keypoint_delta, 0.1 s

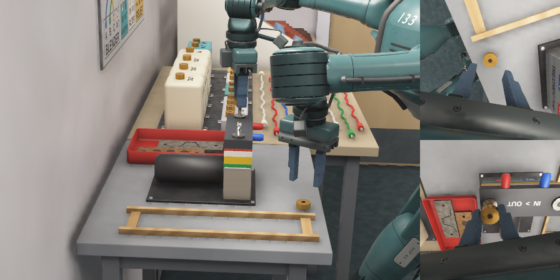R 73 443 1465, 0 100 -1, 15 -1 -99, 27. L 203 556 1298, 0 100 1, -83 0 56, 43. Base. Camera 626, 1 35 94, 100 -1 0

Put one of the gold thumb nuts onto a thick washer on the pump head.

R499501501504500474496500526 L500500500500499500499499500 B500500500
